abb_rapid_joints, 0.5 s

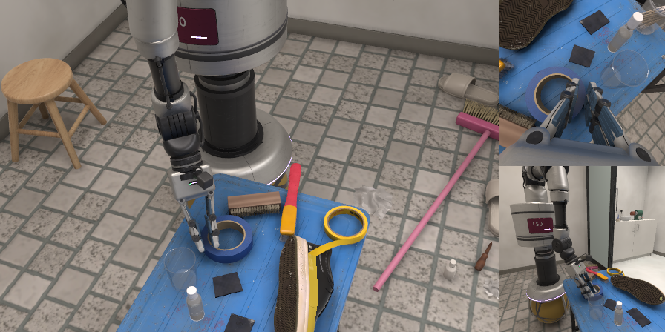R joints -12 91 94 156 37 -4, 487 162 44, 41 34 -85, 64 -77 0, 18. Torso joints 76. Camera 1115 563 986, -64 -29 -71, -37 93 -5
MoveAbsJ [-12.1,91.1,94.1,155.8,36.5,-4.5], vmax, fine, tool0;
g_MoveTo 17.9;
Set_torso [76.0];

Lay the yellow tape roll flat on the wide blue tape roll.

MoveAbsJ [-12.1,91.2,94.0,156.0,36.6,-4.2], vmax, fine, tool0;
g_MoveTo 31.0;
